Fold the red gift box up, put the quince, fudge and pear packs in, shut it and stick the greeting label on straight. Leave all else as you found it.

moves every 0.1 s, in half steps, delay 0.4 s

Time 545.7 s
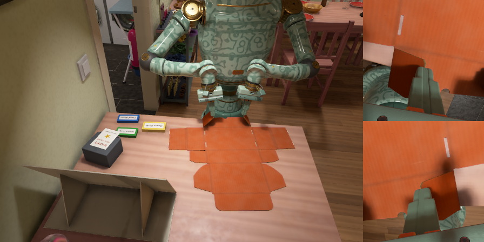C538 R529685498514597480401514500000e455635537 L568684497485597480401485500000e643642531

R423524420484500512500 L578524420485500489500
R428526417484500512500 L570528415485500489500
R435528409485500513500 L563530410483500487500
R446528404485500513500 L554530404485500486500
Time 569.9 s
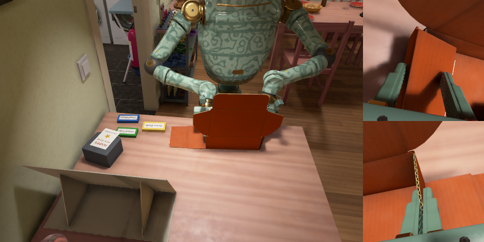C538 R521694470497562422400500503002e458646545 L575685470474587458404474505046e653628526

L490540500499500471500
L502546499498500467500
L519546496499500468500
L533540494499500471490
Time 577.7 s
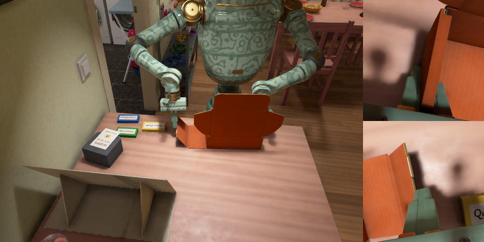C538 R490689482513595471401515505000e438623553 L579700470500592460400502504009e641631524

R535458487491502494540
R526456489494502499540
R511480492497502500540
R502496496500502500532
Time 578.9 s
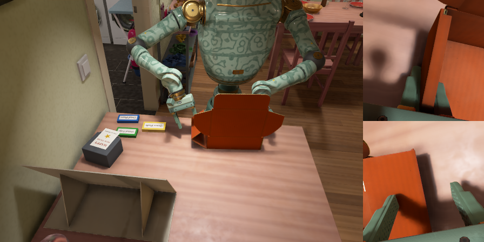C538 R502685479534588466407537504071e439625553 L579700470500592460400502503009e641631524

R570522491491504514500
R557526494498502524500
R534518495498500518500
R512508499500500507500
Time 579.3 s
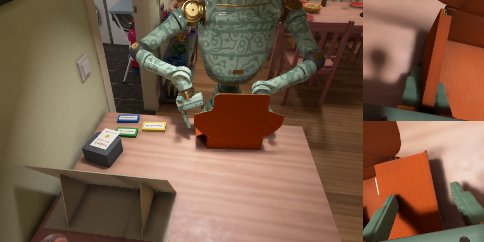C538 R516683476532585458407537504072e445632548 L579700470500592460400502503009e641631524

hold
R497502500500500500474
hold
hold
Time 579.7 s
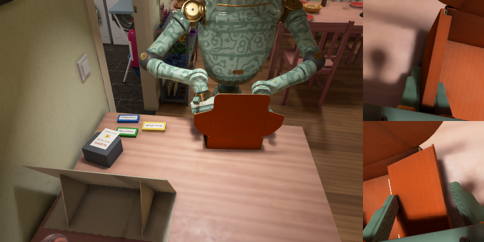C538 R524687475522587456404526504072e454638542 L579700470500592460400502503009e641631524

hold
hold
hold
hold
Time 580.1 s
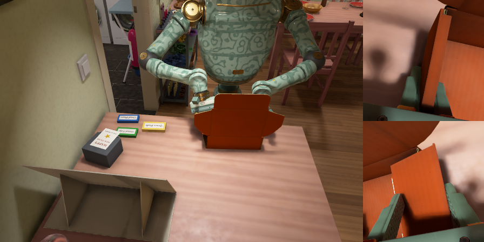C538 R523687475524587456404528504054e453638543 L579700470500592460400502503009e641631524

hold
hold
hold
hold
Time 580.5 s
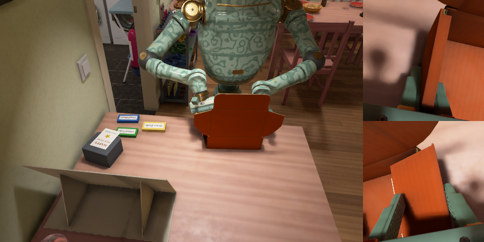C538 R523687475524587456404528505053e453638543 L579700470500592460400502503009e641631524

hold
hold
hold
hold
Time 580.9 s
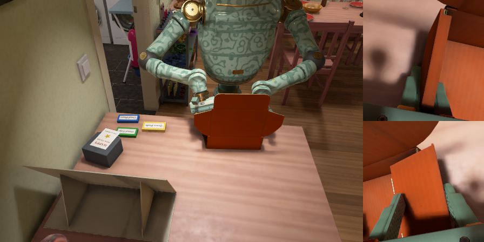C538 R523687475523587456404528505053e453638543 L579700470500592460400502503009e641631524

hold
hold
hold
hold
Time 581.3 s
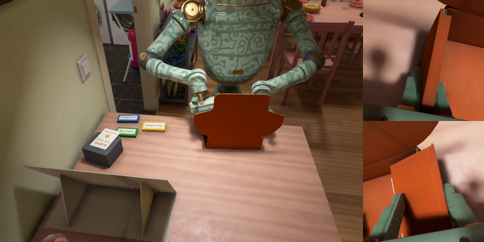C538 R523687475523587456404528505053e453638543 L579700470500592460400502503009e641631524

hold
hold
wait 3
R502502499501500504504
hold
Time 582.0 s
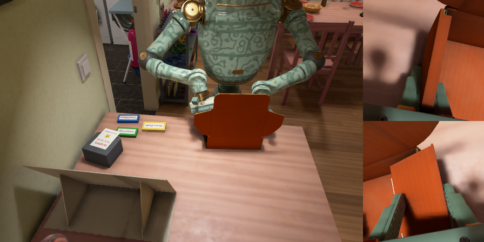C538 R523687475523587456404528505052e453638543 L579700470500592460400502503009e641631524

hold
hold
hold
hold
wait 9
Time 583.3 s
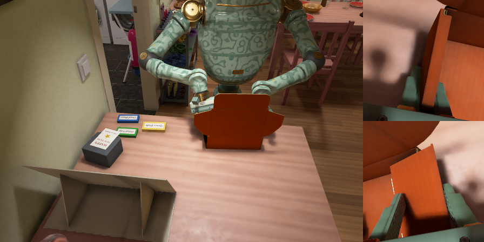C538 R523687475523587456404527505052e453638543 L579700470500592460400502503009e641631524

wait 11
R504504499501498504500
R509516499501498514500
R516530498501500526500
R513548498503500535500
R497562500506500535500
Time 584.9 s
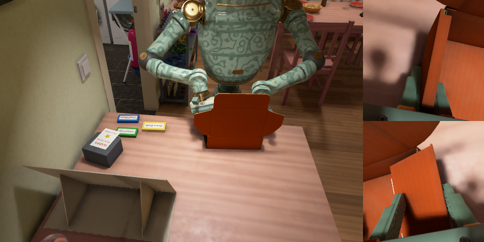C538 R523687475522587456404527505051e453638543 L579700470500592460400502503009e641631524

R476572500506500535500
R498504494502500499510 L499504496500500500500
R500504493502500496500
R500504493501500502495
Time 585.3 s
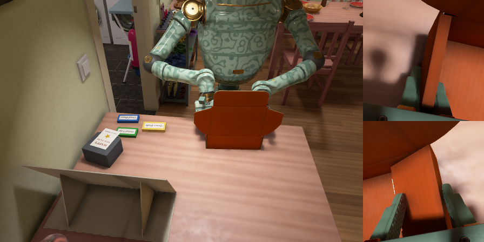C538 R526688475510589455401513504049e460641538 L579700470500592460400502503009e640631524

L502504499499500498500
hold
R500500500
hold
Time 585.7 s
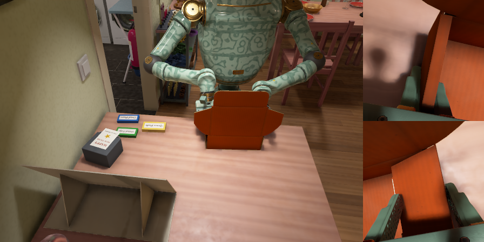C538 R526688474510588454401513504059e460641538 L579700469500592461400501503009e641631523

R500498500500500497500 L500506500496500498500
R501496502501500487500 L500510500492502496500
R500492503503500480500 L499512498489502495500
R498492504504500478500
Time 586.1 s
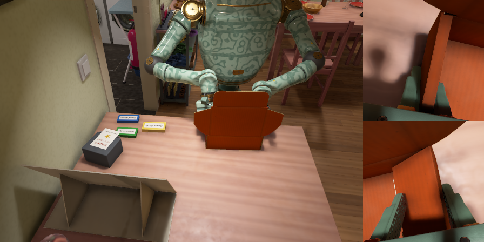C538 R526688474508589455401511504050e460641538 L579700470500592461400501504009e641631524

R500488503502500476500 L500512500
R498486501501500474500
R498484501499500478500
hold
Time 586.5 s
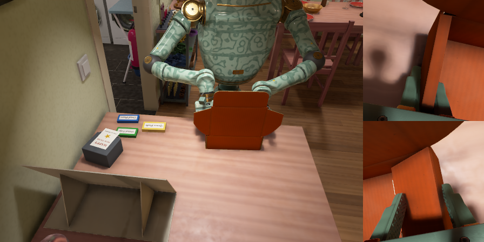C538 R526687475517588456402521504050e456640540 L579700469500592460400502505009e641631524

hold
hold
hold
hold
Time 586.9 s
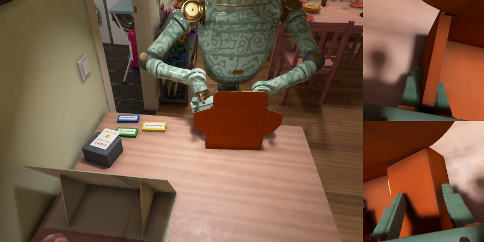C538 R526684475530585456407536505050e452638544 L579700469500592460400502505009e641631524

R499504498
hold
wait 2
R501514502501500512500
R502526503501502526500
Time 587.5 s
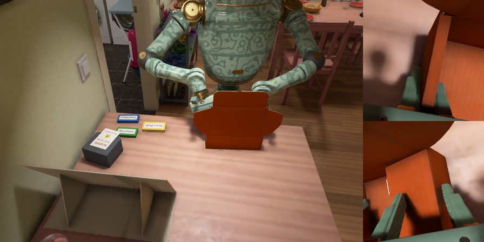C538 R526685475530585456407536505050e452638544 L579700469500591459400502505009e641631524

R504532502502502533500
R502532499502500533500
R500530500503500532497
R500524500501502529500
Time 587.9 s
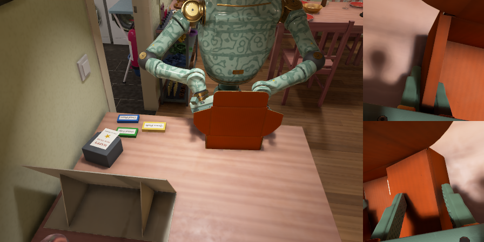C538 R526687475526586457405531505050e455640542 L579700469500591459400502505009e641631524

R500514500501500519500
hold
R500502500500500500500
hold
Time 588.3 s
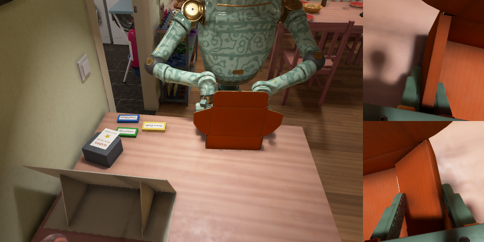C538 R526692475504591458400507505047e463643537 L579700469500591459400502505009e641631524

R500500500500500500503
hold
R500500500500500500497
hold
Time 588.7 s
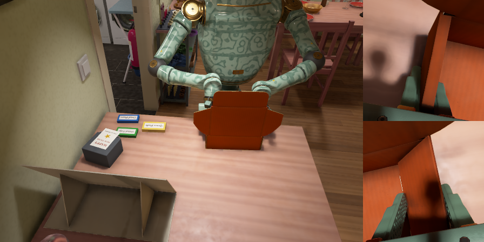C538 R526694475500591458400502505047e464644536 L579700469500591459400502505009e641631524

hold
R496506498501500504493
R493512497500500507490
R494514499500500507494
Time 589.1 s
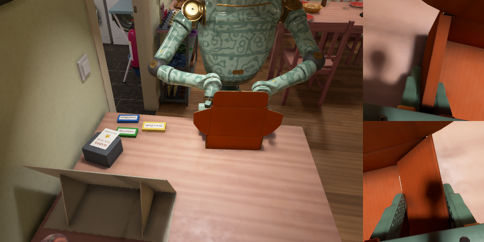C538 R526694476500591458400502505047e464644537 L579700469500591459400502505009e641631524

R494516499501500504490
R496516501501500504500
R497518502502500506492
R494518502
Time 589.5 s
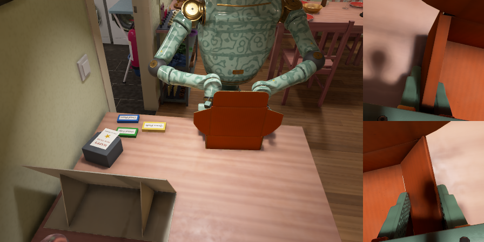C538 R525695475496590458400499505036e465644536 L579700469500591459400502504009e641631524

R497518502
R498516501502500503490
R498512501502500503490
R504510502500502503506
